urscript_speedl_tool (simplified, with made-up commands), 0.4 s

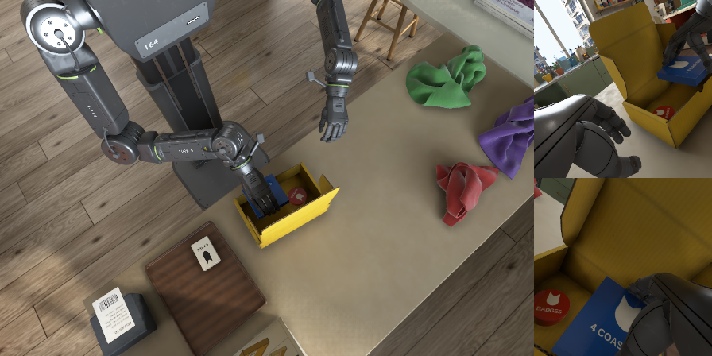R -48 840 296, 17 99 -3, 48 -11 -87, 81, tips 12 -15 101, 18 93 102, 4 92 104, -10 93 101, -24 87 86. L 118 813 474, -27 93 -25, -17 21 96, 24, tips 12 -21 104, 17 -57 105, 3 -58 105, -10 -58 102, -23 -60 92. Base. Camera 944, -5 92 38, 100 6 0

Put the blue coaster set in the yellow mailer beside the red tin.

right: speedl(in_tool([-0.013, 0.021, 0.150, 0.24, -0.01, 0.03]), a=5)
right: rq_move(2)
right: set_thumb([0.003, 0.002, 0.000])
right: set_index([0.000, 0.000, 0.000])
right: set_middle([0.000, 0.000, 0.000])
right: set_ring([0.000, 0.000, 0.000])
right: set_little([0.002, 0.002, 0.000])
left: speedl(in_tool([0.000, 0.000, 0.000, 0.00, 0.00, 0.00]), a=5)
left: rq_move(179)
left: set_thumb([0.000, 0.000, 0.000])
left: set_index([0.000, 0.000, 0.000])
left: set_middle([0.000, 0.000, 0.000])
left: set_ring([0.000, 0.000, 0.000])
left: set_little([0.000, 0.000, 0.000])
set_base([0.000, 0.000, 0.000])
